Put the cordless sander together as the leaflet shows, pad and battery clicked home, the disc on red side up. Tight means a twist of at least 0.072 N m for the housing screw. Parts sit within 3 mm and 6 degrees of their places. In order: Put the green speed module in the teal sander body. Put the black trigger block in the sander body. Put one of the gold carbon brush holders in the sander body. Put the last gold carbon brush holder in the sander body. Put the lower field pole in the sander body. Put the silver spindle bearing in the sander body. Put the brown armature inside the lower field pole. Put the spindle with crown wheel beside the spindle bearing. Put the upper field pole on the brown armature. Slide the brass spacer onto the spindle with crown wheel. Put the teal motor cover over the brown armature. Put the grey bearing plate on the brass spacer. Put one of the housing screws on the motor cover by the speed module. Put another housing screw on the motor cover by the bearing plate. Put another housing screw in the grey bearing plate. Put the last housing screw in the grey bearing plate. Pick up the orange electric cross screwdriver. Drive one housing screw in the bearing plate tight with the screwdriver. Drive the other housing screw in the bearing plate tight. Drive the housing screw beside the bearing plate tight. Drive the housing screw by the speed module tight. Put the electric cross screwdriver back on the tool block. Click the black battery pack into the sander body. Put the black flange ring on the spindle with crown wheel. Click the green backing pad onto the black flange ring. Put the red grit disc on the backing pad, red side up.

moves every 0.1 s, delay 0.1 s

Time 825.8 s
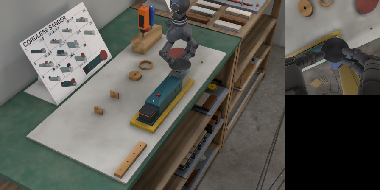C539 R537746618503600502586497550046t500468661i515536665m485536665e588619700

R500492499t500499495i500500496m500499496e503493503
R501494499t500505494i500498498m500498498
Rt500513492i500491496m500491496
Rt500499500i500498499m500498499
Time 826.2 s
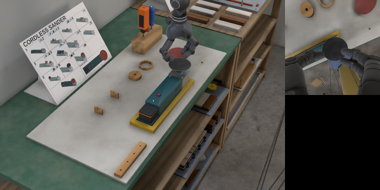C539 R537743618502600502587497550043t500466659i515532660m485532660e588617700

Rt500497501i500502501m500502501
hold
hold
R502502512t500495504i500508507m500508507
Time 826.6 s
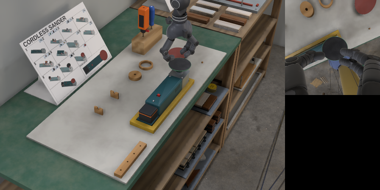C539 R537743618503600502587497550041t500467658i515531660m485531660e588617700

R503504527t500491512i500512516m500512516
R505507543t500479517i500522516m500522516
R506508552500500501500t500476512i500526510m500526510e546502522
R507510557t500478506i500520504m500520504e548501521
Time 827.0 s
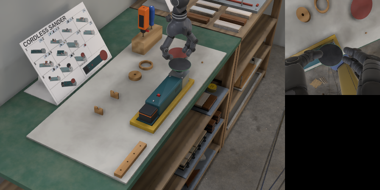C539 R538746631503600501586497550075t500451673i515549676m485549676e602618706

R507509558500500501500i500512501m500512501e545501517
R505509556e541503514
R505510557t500498500e538503512
R506512556e535503510
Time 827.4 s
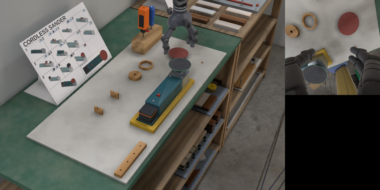C539 R540750652502600501586498550108t500434677i515565678m485565678e615618711

R506518554t500499500e530505508
R506530546e517510504
R503539533e505513501
R502538519501500501500e498514499
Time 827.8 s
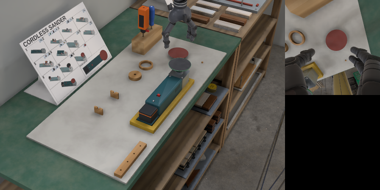C539 R542758674502600500586498550109t500433677i515565678m485565678e626620714

R501527507e495511498
R501513499
hold
hold
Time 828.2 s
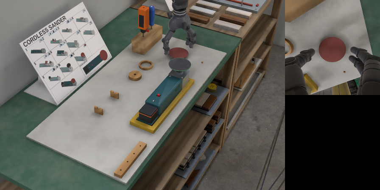C539 R542771680502600501586498550109t500433677i515565678m485565678e625624714

hold
R500499499
hold
hold
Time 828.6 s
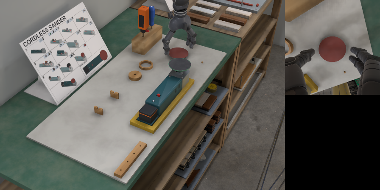C539 R542771680501600501586498550109t500433677i515565678m485565678e625624714

R500499498
hold
hold
hold
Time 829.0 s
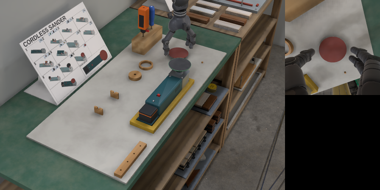C539 R542771679501600501586498550109t500433677i515565678m485565678e624624714

R500504499
R501510499
R501512499
R501509499
R501506499
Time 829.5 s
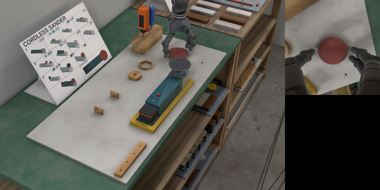C539 R542775679502600501586498550109t500433677i515565678m485565678e623626713

R501503499
R501501499
hold
hold
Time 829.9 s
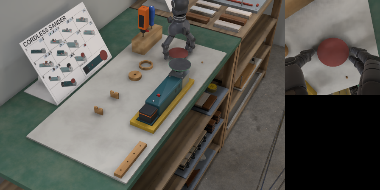C539 R542777679501600501586498550109t500433677i515565678m485565678e622627713

hold
hold
hold
R502497499
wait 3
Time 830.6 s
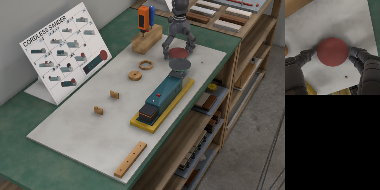C539 R542777679501600501586498550109t500433677i515565678m485565678e623627713

Rt500507500i500491500m500491500
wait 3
Rt500503500m500498500
Rt500506500i500498500m500497500
Rt500508499i500497499m500495500
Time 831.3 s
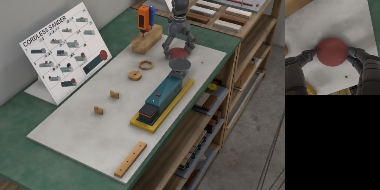C539 R542777679501600501586498550096t500439677i515558678m485558678e623627713

Rt500509499i500496499m500494500
Ri500495499
Rt500506501i500494500m500492500
hold
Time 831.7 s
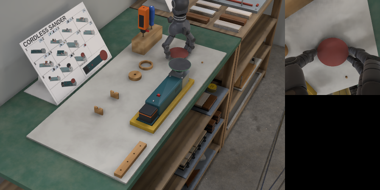C539 R542777679501600501586498550093t500442676i515558677m485558678e623627713

hold
R501496499
R501494499
R501491498
